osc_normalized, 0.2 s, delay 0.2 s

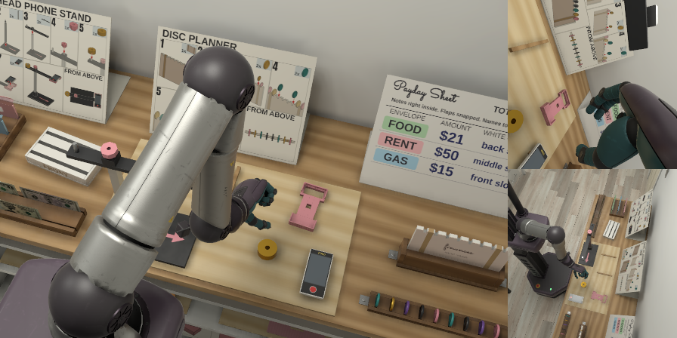R 469 -160 211, 22 -56 -80, 96 27 8, 46, tips 15 16 124, 24 77 125, 6 77 126, -9 40 66, -21 39 60. Base. Camera -233 -294 1359, 57 13 -81, 27 -96 3

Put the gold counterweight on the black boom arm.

[0.014, -0.011, -0.195, -0.079, -0.002, 0.207, 0.04, 0.000, 0.000, 0.000, 0.000, 0.000, 0.000, 0.000, 0.000, 0.000, 0.000, 0.000, 0.000, 0.000, 0.000, 0.000, 0.000, 0.000, 0.000]
